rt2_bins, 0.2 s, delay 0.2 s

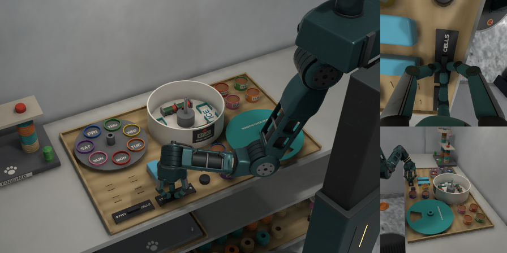R 341 274 34, 0 0 -100, -81 58 0, 15, tips 0 -16 152, 14 8 153, -13 8 153. Base. Camera -566 960 1333, 57 -48 -67, -64 -77 0

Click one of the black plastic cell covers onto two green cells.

0 128 128 128 128 128 128 255 128 130 126 124 125 125 133 125 125 128 128 128
